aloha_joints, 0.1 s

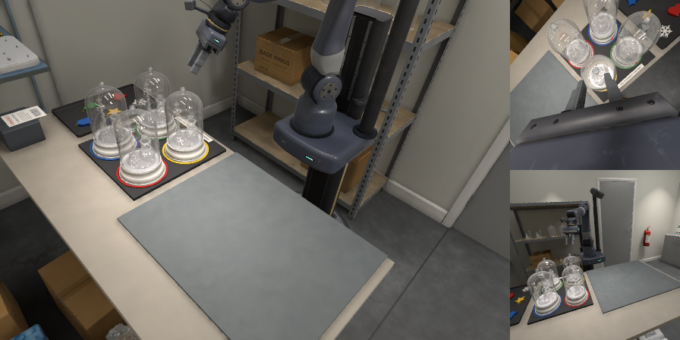R joints 28 3 97 0 50 0, 436 -202 310, 45 -24 -86, -47 -88 0, 36. Torso joints 518. Base. Camera 1031 569 763, -58 -49 -65, -69 72 8
[0.494, 0.047, 1.693, 0.001, 0.870, -0.002, 0.33, 0.518, 0.000, 0.000, 0.000]

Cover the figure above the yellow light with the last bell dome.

[0.492, -0.051, 1.714, -0.001, 0.947, 0.001, 0.33, 0.518, 0.000, 0.000, 0.000]
